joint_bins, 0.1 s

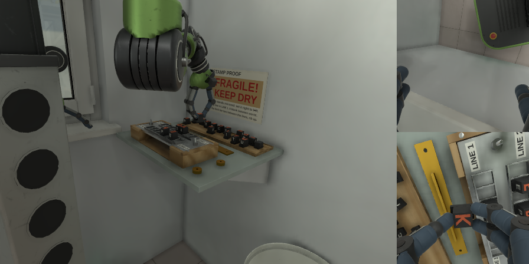R joints -18 -15 119 -29 -81 -129, 399 -169 126, -4 3 -100, -82 57 4, 19, tips 0 -19 145, 12 18 147, -12 18 147. L joints -22 -49 126 0 -97 2, 153 193 52, 32 -11 -94, -88 32 -34, 126, tips 0 75 145, 12 -74 147, -12 -74 147. Torso joints 791. Base. Camera -312 -472 309, 87 37 -31, 41 -91 4

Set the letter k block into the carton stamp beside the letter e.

118 116 136 127 129 132 10 128 128 128 128 128 128 128 128 128 128 128 128 128 128 128 255 128 128 128 128 128 128 128 128 128 128 128 128 128
